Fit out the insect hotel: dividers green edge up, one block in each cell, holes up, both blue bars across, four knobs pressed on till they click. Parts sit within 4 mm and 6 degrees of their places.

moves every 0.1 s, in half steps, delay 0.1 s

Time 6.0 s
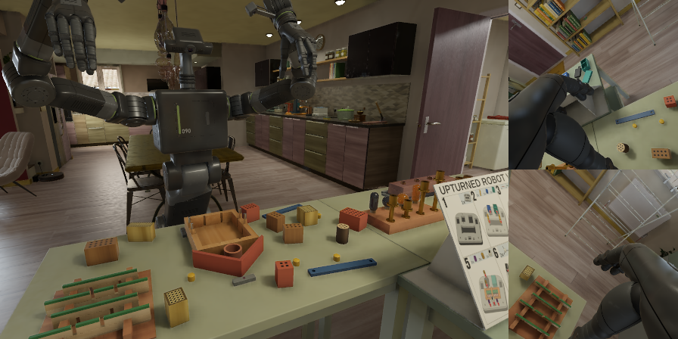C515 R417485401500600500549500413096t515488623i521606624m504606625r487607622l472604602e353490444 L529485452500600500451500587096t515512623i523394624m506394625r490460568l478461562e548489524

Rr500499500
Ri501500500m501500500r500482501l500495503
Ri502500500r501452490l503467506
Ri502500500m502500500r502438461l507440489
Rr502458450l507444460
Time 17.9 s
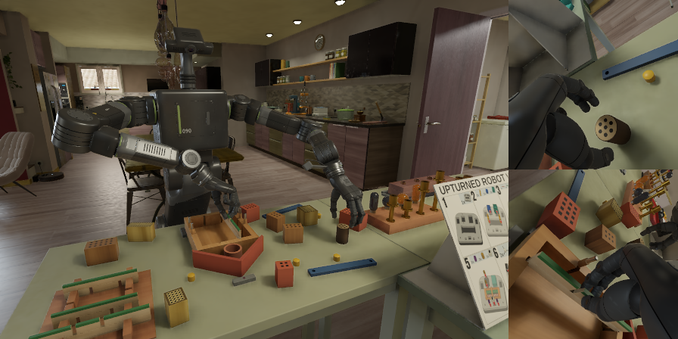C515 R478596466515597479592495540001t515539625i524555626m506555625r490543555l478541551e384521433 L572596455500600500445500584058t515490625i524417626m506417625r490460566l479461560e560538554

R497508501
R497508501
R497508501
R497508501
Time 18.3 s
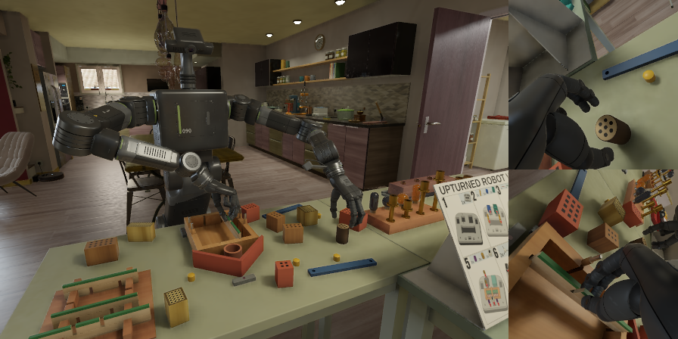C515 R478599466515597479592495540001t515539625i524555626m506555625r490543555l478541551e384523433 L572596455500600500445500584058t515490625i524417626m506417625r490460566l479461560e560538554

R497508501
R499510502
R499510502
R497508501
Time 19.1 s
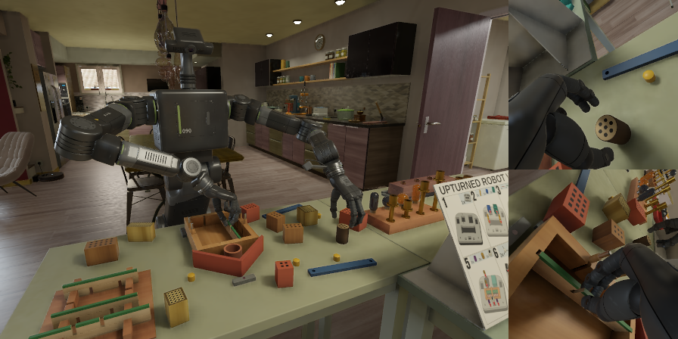C515 R478603466515597479592495540001t515539625i524555626m506555625r490543555l478541551e384526434 L572596455500600500445500584058t515490625i524417626m506417625r490460566l479461560e560538554

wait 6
Rt501508498i499496499m500497499
R497496501t500501500i500499500m500499500
Rt500499500i500501500m500501500
Rt500499500i500502500m500502500
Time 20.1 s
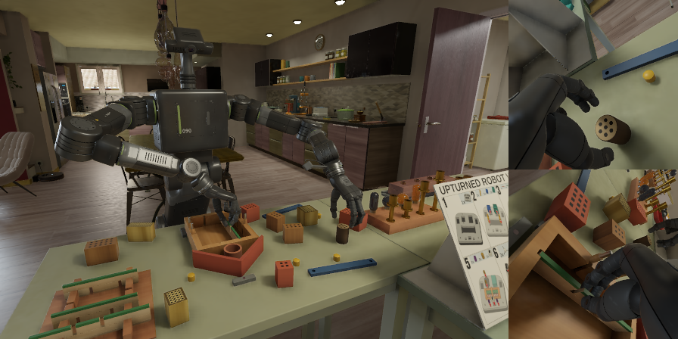C515 R478603466515597479592495540002t515538625i524555626m506556626r490543555l478541551e384526434 L572596455500600500445500584058t515490625i524417626m506417625r490460566l479461560e560538554

R497496501t500498499m500502499
R497492501t500498500i500503500m500503500
R497482501t500492500i500507500m500507500r500499502l500499501
R498472499500502500500t500490499i500510499m500510500r500498506l501498505
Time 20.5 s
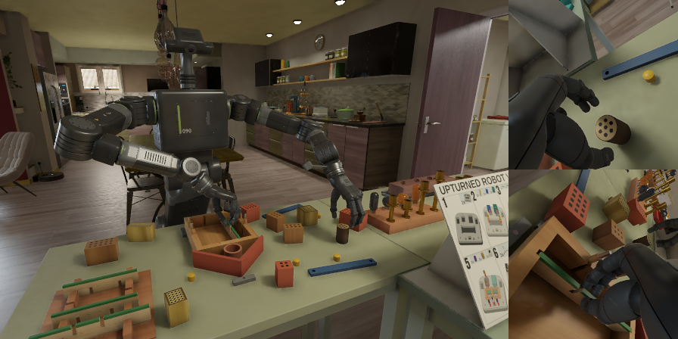C515 R478602466515597479592495540007t515536625i524558626m506558625r490543555l478541551e384526434 L572596455500600500445500584058t515490625i524417626m506417625r490460566l479461560e560538554

R495460493500504500500i500507499m500507499r500498504l500499504
R488454483500508500500m500503500r500497504l501499503
R474464458502518501500t500499500r500498504l500500502
R461482431505530503500
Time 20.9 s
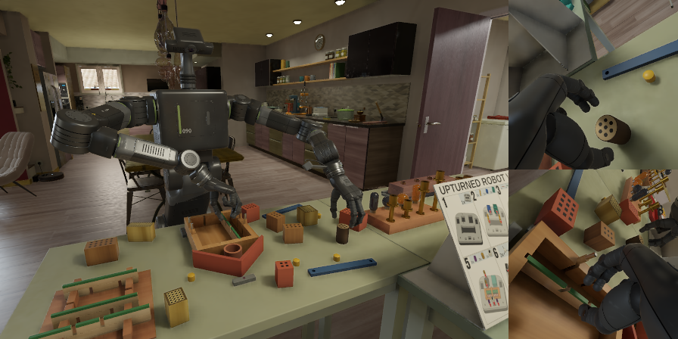C515 R477595464514597478593495537025t515527624i524567625m506567625r490541561l478540555e382520433 L572596455500600500445500584058t515490625i524417626m506417625r490460566l479461560e560538554

R448494407507540504500l500500502
R441498394507546504500r500500502
R438498388508550502500l501500502
R438498388508550502500r500501501e441490515
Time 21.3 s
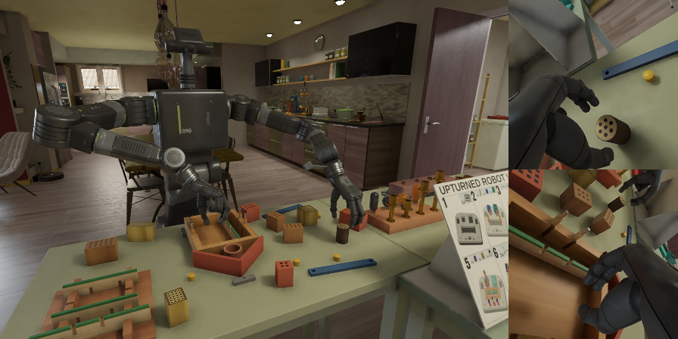C515 R467593446506598480599496511025t515527624i524567625m506567626r490539564l478539557e369518435 L572596455500600500445500584058t515490625i524417626m506417625r490460566l479461560e560538554

R440498389508548502500r500501501e453490514
R439498386506550501500l500500501e460490513
R438498388507550499500
R438498388507548499500
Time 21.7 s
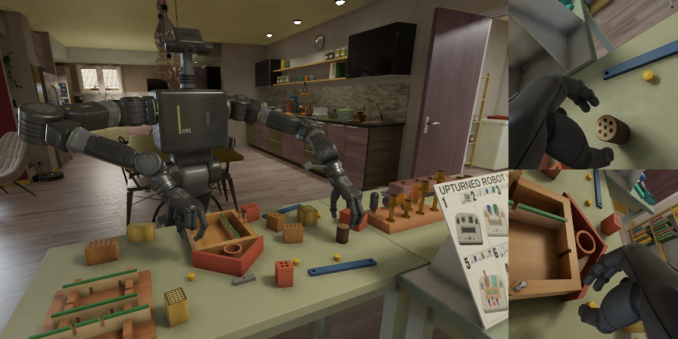C515 R454593423499599485597497475025t515527624i524567625m506567626r490540566l479540559e358516438 L572595455500600500445500584058t515490625i524417626m506417625r490460566l479461560e560538554

R438496388507548499500
R438498388505548498500
R438498388506550496500
R437500390506550496500
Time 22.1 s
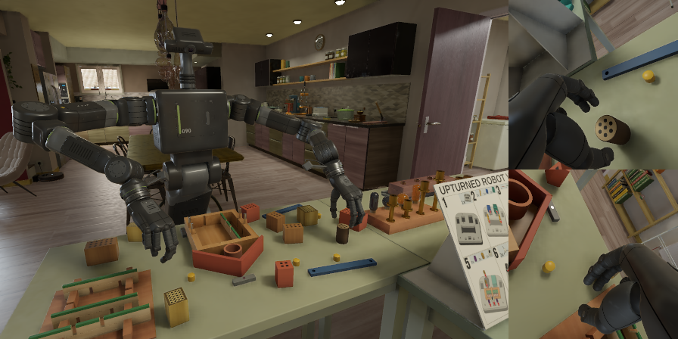C515 R441593399496600492582498443025t515527624i524567625m506567626r490540566l478539559e353516440 L572595455500600500445500584058t515490625i524417626m506417625r490460566l479461560e560538554

R436502387506550496500
R439510393504548496500
R445512401503544495500e528506489
R453516416503536495500
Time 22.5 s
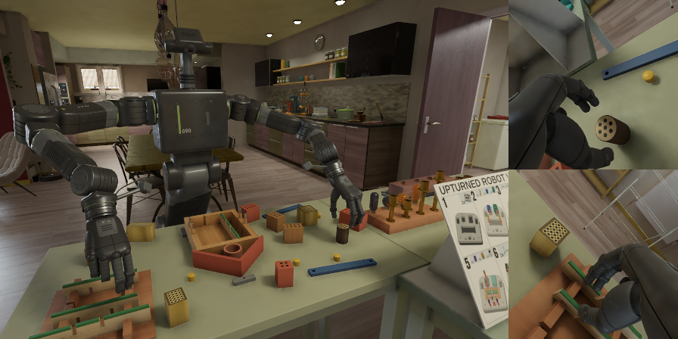C515 R428594376498600498557500418025t515527624i524567625m506567626r490540566l478539559e355517439 L572595455500600500445500584058t515490625i524417626m506417625r490460566l479461560e560538554

R467510441502526496500
R483508471501514498500
R496500491
R498500499497502501500
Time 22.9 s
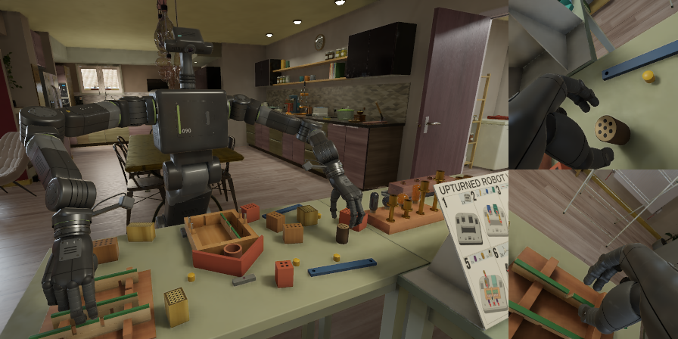C515 R421597363500600501540500408025t515527624i524567625m506567626r490540566l478539559e360519438 L572596455500600500445500584058t515490625i524417626m506417625r490460566l479461560e560538555

hold
hold
R500504504t500503500i500498500m500497500
R500510504t500505500i500496500m500495500
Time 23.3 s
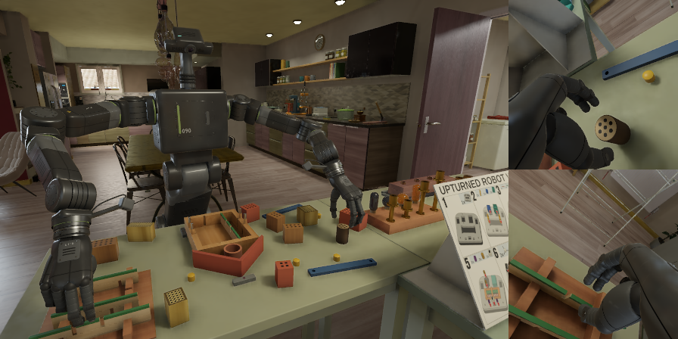C515 R421598362500600500539500408025t515527624i524567625m506567626r490540566l478539559e360519437 L572595455500600500445500584058t515490625i524417626m506417625r490460566l479461560e560538555

R498520504500498500500t500505500i500496500m500495500
R498524504t500504500i500496500m500494500
R498520504t500504500i500496500m500494500
R499514502t500504500i500496500m500494500
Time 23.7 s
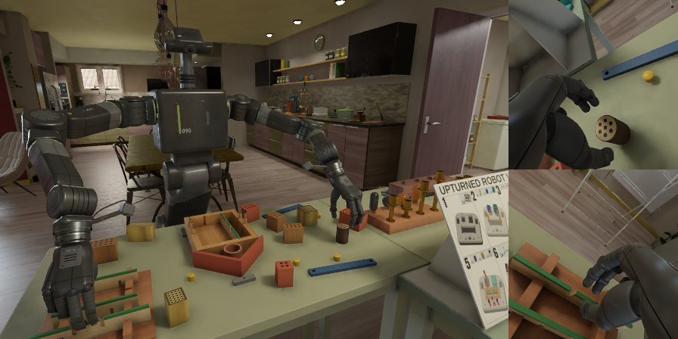C515 R421602363500600500540500408015t515532624i524562625m506561626r490540566l478539559e361521437 L572595455500600500445500584058t515490625i524417626m506417625r490460566l479461560e560538555

R499508502t500504500i500495500m500494500
Rt500505500i500495500m500494500
Rt500505500i500495500m500495499
Rt500500499i500495500m500500499
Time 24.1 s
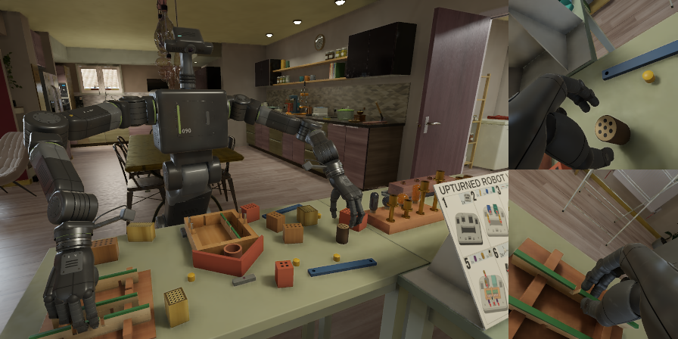C515 R421604363500600500539500408004t515536625i524557625m506554626r490540566l478539559e361522437 L572595455500600500445500584058t515490625i524417626m506417625r490460566l479461560e560538555

Rt500502499m500497499
Rt501507498i499499499m500495498
Rt501512497i498497498m500493497r500500497l501500498
Rt502515496i498496498m499493497 L499498502
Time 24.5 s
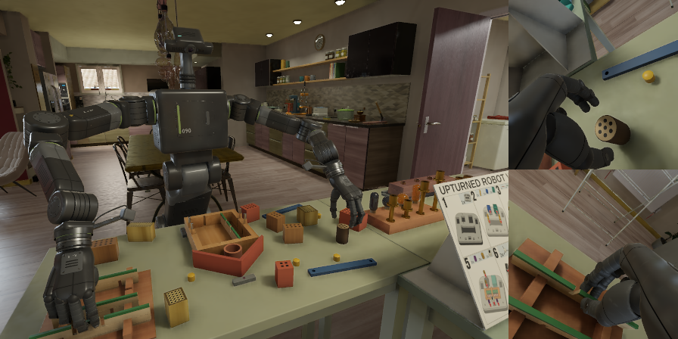C515 R421604363500600500540500408003t515536625i524554626m506554626r490540566l478539559e362522437 L572595455500600500445500584058t515490625i524417626m506417625r490460566l479461560e560538555

Rr500500497l501500497
Rt501513496i499495498m499492496r500500497
R501496503t501512496r500500497l500500498
Rr500500497l500500498
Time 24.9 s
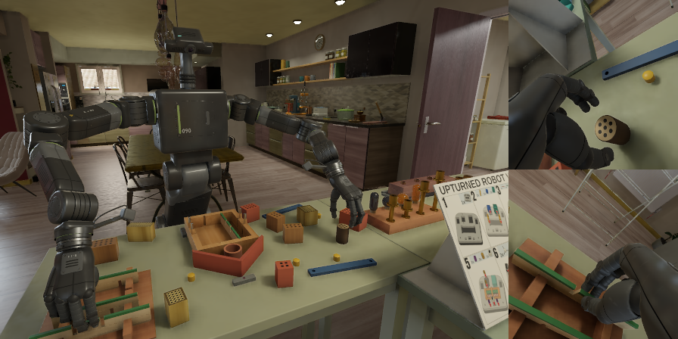C515 R421604363500600500540500408001t515538625i523554625m506554626r490540562l479540556e361522437 L572595455500600500445500584058t515490625i524417626m506417625r490460566l479461560e560538555

R500496504
Rr500501497l500501498
hold
Rr500501498l500501498
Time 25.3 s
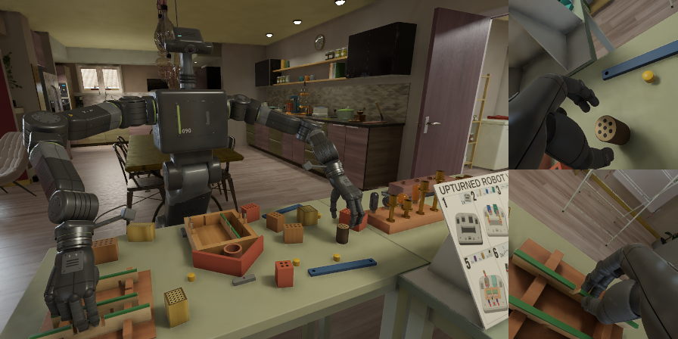C515 R421604363500600500540500408001t515538625i523554625m506554626r490540559l479540554e361522437 L572596455500600500445500584058t515490625i524417626m506417625r490460566l479461560e560538554

R501492503
R501482503r500501498l500501498
R502460505
R504432511500504500500
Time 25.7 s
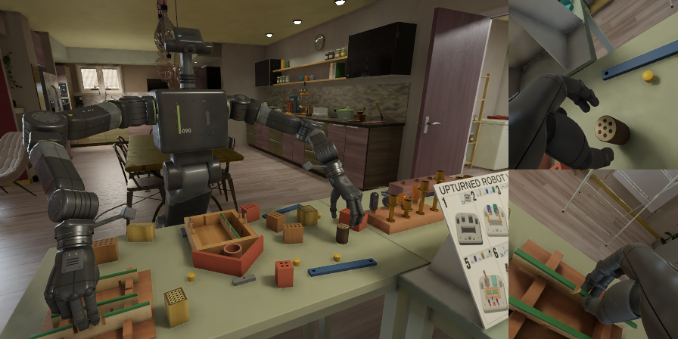C515 R421603363500600500540500408001t515538625i523554625m506554626r490541557l478541552e361522437 L572596455500600500445500584058t515490625i524417626m506417625r490460566l479461560e560538555

R512412530500514500500r499502499
R526404560500526500500
R539418587502540501500
R549438607502550501500
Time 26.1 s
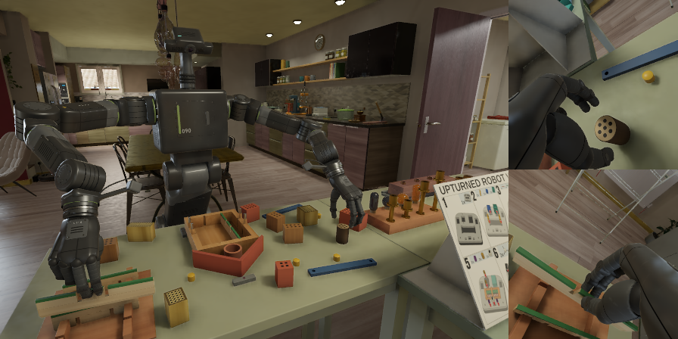C515 R423587369500600499531499405001t515538625i523554625m506554626r490543556l478542551e356514439 L572595455500600500445500584058t515490625i524417626m506417625r490460566l479461560e560538555

R555464617502556501500
R557484618500556500500
R558496621500558500500e580494475
R555500622502558501500
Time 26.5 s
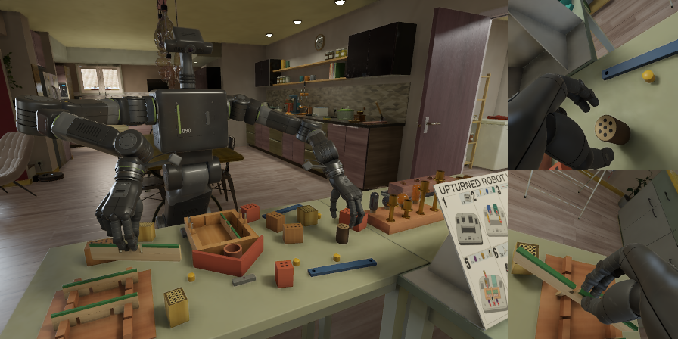C515 R434578392500600499493499400001t515538625i523554625m506554626r490543555l478542551e361511437 L572596455500600500445500584058t515490625i524417626m506417625r490460566l479461560e560538554

R555500622502556501500
R555500622502556501500e615506486
R554502624504556502500e626482494
R555500622504556502500e640456506
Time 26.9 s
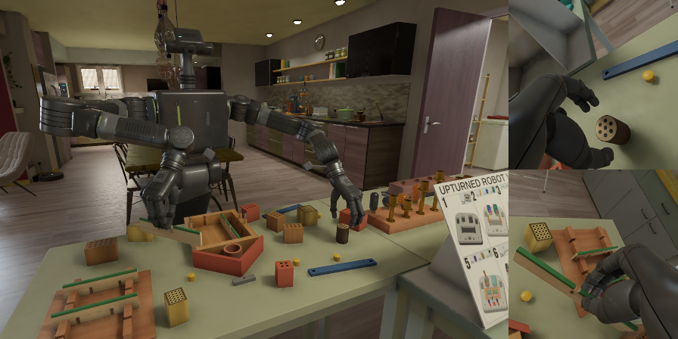C515 R446578417501600499454499411001t515538625i523554625m506554626r490543555l478542551e381511433 L572595455500600500445500584058t515490625i524417626m506417625r490460566l479461560e560538554

R556504624502558501500e644448521 Le499502502
R554508624502558501500e639448534
R550524615502554501500e628480540
R546546604502550501500e606520538
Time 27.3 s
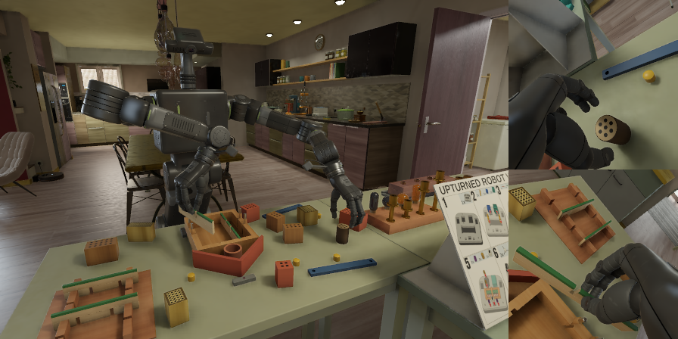C515 R457579441500600499423500436001t515538625i523554625m506554626r490543555l478542551e408502436 L572596455500600500445500584058t515490625i524417626m506417625r490460566l479461560e560538555

R534554580502540501500
R517550551502524501500
R507524521503510499500
R500512509
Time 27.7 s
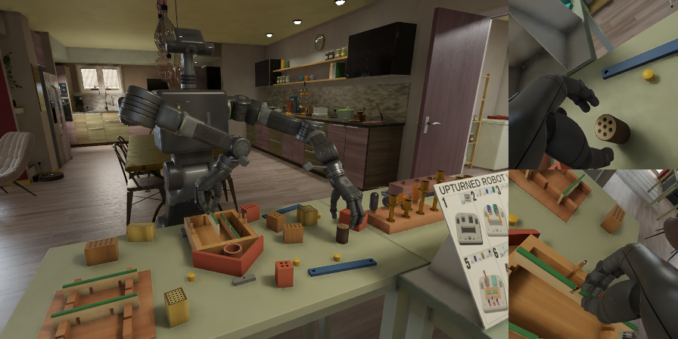C515 R465588458499600499408499460001t515538625i523554625m506554626r490543555l478542551e425507442 L572596455500600500445500584058t515490625i524417626m506417625r490460566l479461560e560538554

hold
hold
Rt500512496i499496498
hold
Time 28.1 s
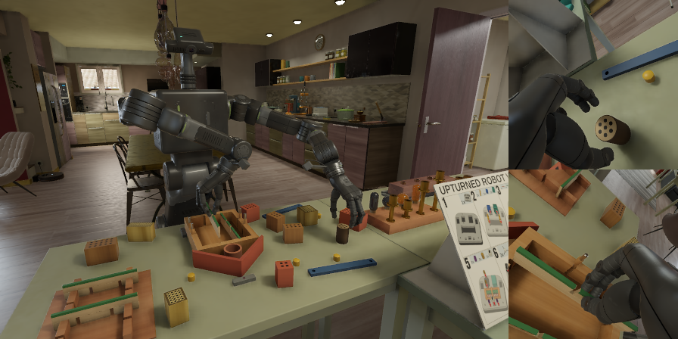C515 R465590459499600500408499461001t515538625i523555625m506554626r490543555l478542551e426509443 L572596455500600500445500584058t515490625i524417626m506417625r490460566l479461560e560538554

hold
R496498498
hold
hold
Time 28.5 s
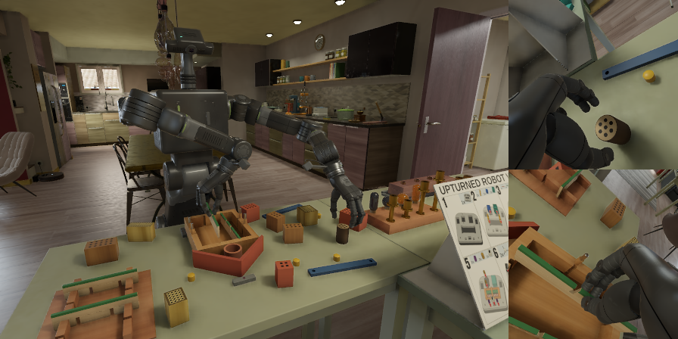C515 R465590459499600500408500461001t515538625i523555625m506554626r490543555l478542551e426509443 L572596455500600500445500584058t515490625i524417626m506417625r490460566l479461560e560538554

hold
R496500498
R495502497500496500500
R494504495501494498500
R494504495503492499500
R496502496502492501500
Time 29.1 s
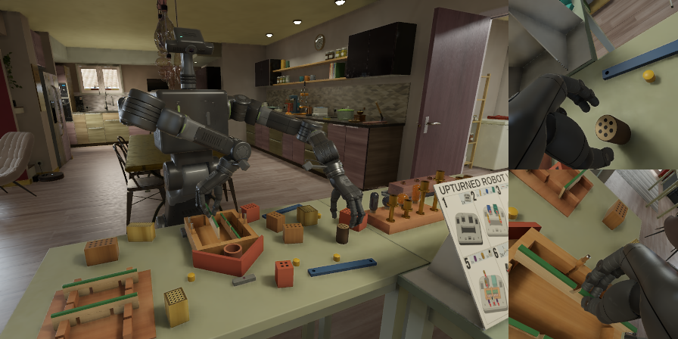C515 R465591458500600501409500458001t515538625i523555625m506554626r490543555l478542551e425509442 L572596455500600500445500584058t515490625i524417626m506417625r490460566l479461560e560538554

R496500498502494501500
hold
hold
R497498501
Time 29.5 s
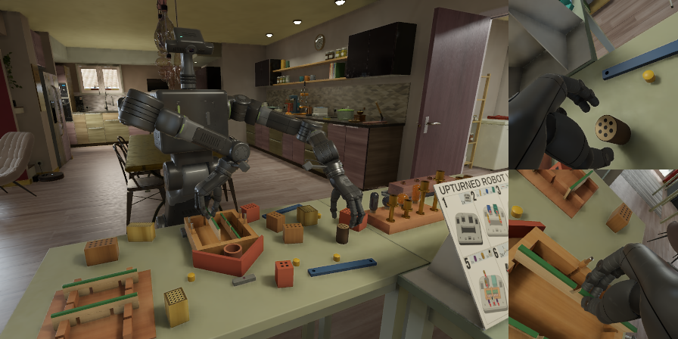C515 R464591457499600502411500455001t515538625i523555625m506554626r490543555l478542551e424509442 L572596455500600500445500584058t515490625i524417626m506417625r490460566l479461560e560538554

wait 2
R497500501
hold
R497504501
R497508501
R497510501
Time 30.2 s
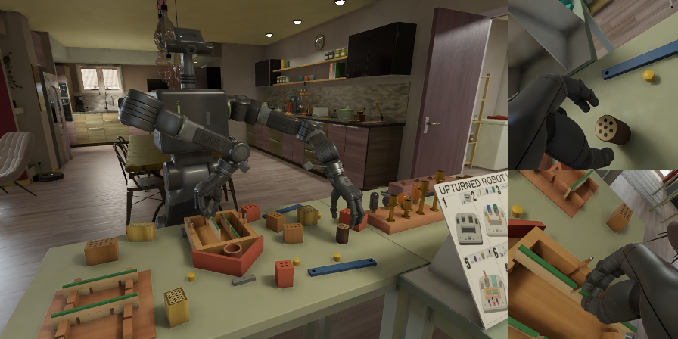C515 R464592457499600502411500455001t515538625i523555625m506554626r490543555l478542551e425509442 L572596455500600500445500584058t515490625i524417626m506417625r490460566l479461560e560538554

R497508501
R497508501t499512496
R497508501
R497510501
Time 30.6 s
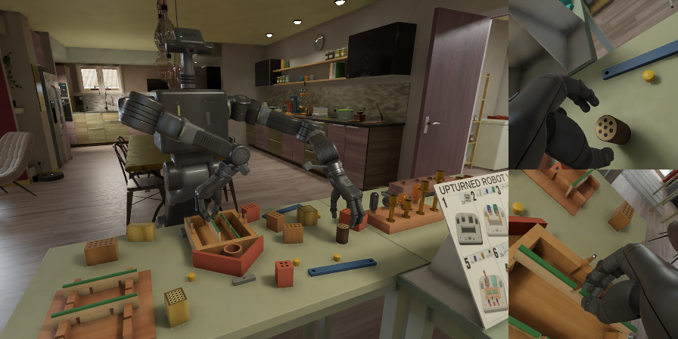C515 R464594457499600502411500455001t515538625i523555625m506554626r490543555l478542551e425511442 L572596455500600500445500584058t515490625i524417626m506417625r490460566l479461560e560538554

R497510501
R497508501
R497508501
R497508501
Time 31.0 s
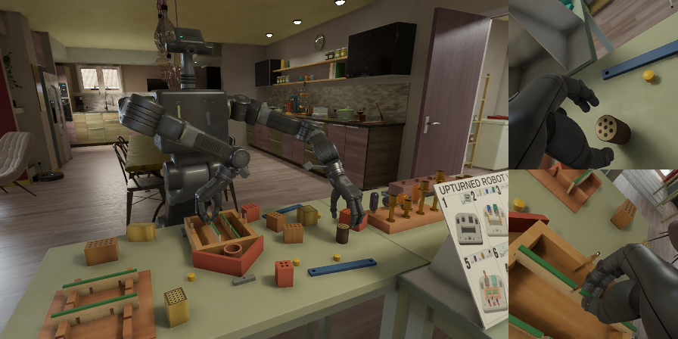C515 R464597457499600502411500455001t514538625i523555625m506554626r490543555l478542551e425512442 L572596455500600500445500584058t515490625i524417626m506417625r490460566l479461560e560538554

R497508501
R498508499
R497508501
R497508501
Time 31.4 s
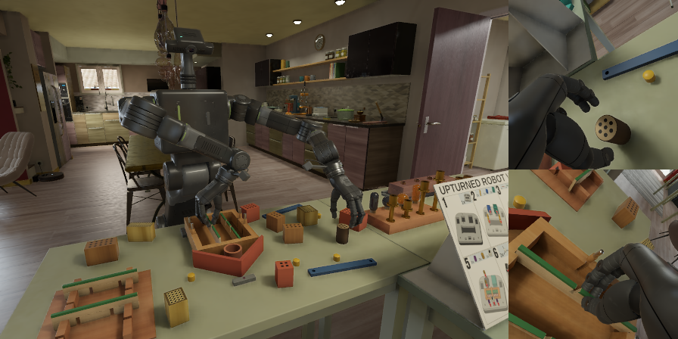C515 R464599457499600502411500455001t514538625i523555625m506554626r490543555l478542551e426514443 L572596455500600500445500584058t515490625i524417626m506417625r490460566l479461560e560538554

R497508501
R497510501
R497510501
R497508501
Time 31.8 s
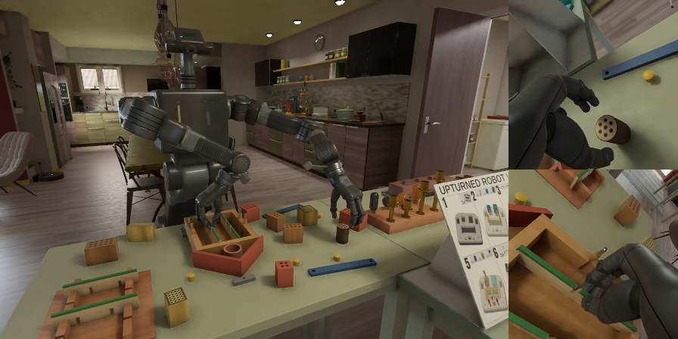C515 R464601457499600502411500455001t514538625i523555625m506554626r490543555l478542551e426515443 L572596455500600500445500584058t515490625i524417626m506417625r490460566l479461560e560538554

R497508501
hold
hold
hold
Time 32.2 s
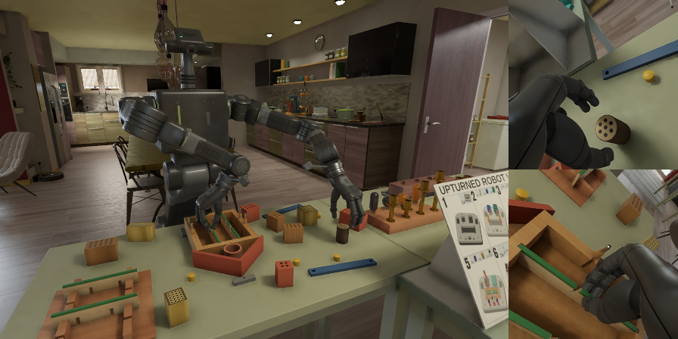C515 R464603457499600502411500455001t514538625i523555625m506554626r490543555l478542551e426516443 L572596455500600500445500584058t515490625i524417626m506417625r490460566l479461560e560538554

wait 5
R497498501t499508497i500497499m500495497
R497496501t500502500i500499500m500499500
Rt500499500i500501500m500501500
Rt500499500i500501500m500501500
R498496499t500498500i500502500m500502500
R498494499t500498500i500503500m500503500
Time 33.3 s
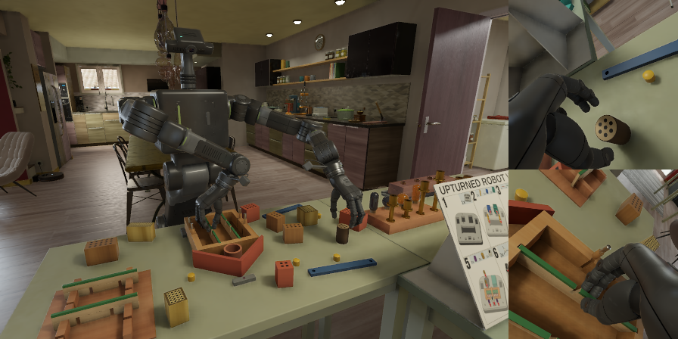C515 R464602457499600502411500455005t514536625i524556625m507555626r490543555l478542551e426516443 L572596455500600500445500584058t515490625i524417626m506417625r490460566l479461560e560538554

R497486501t500494499i500507500m500508499r500499502l500499501
R497476501t500491499i500510500m500511499r501496503l501497503
R493454496500496500500i500507500r500499505l500499504
R486436488500490500500m500504500r500499504l500499503
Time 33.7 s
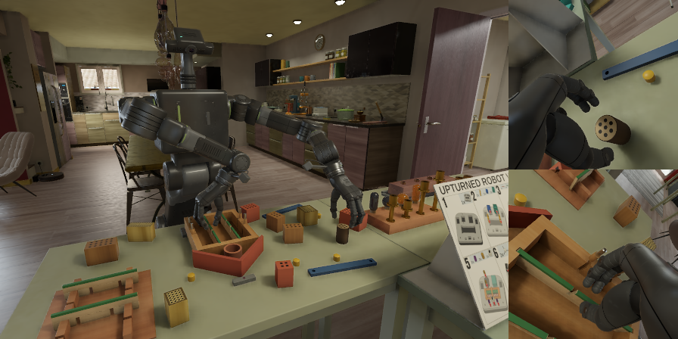C515 R464599457499600502411500455021t514529624i524565625m507565625r490541558l478540553e426514443 L572596455500600500445500584058t515490625i524417626m506417625r490460566l479461560e560538554

R469430469500478500500t501499500r500500506l500501504
R453436452498464499500r500499505l501499504
R436458432498450499500r500500504l501499504
R424480419500442500500
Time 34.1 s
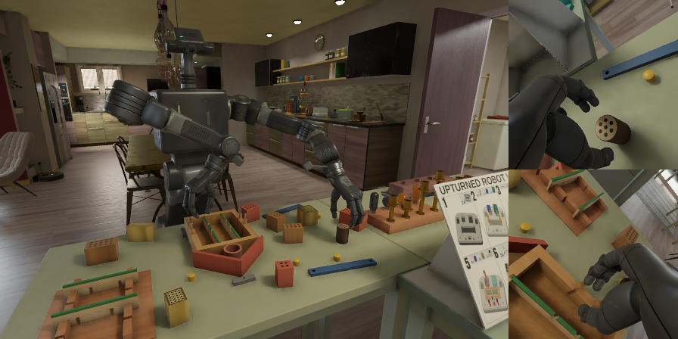C515 R457586449499600501422500438025t515527624i524566625m507567625r490540565l478539558e417504439 L572596455500600500445500584058t515490625i524417626m506417625r490460566l479461560e560538554

R418494414500438500500
R418496414498436499500
R419500417498436499500e346500494
R419506417500436500500e325534506
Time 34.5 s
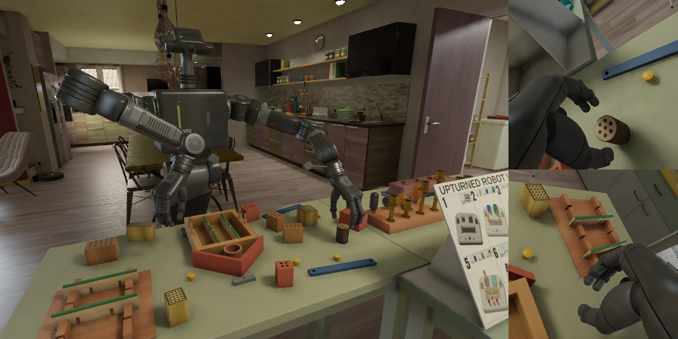C515 R441584431499600501457500410025t515527624i524566625m507567625r490540566l479539559e392496435 L572596455500600500445500584058t515490625i524417626m506417625r490460566l479461560e560538554

R417518416500436500500e325554524
R417528411498436499500e331560542
R417536411496436498500e350560557 Le499504497
R422540416498438499500e380550560
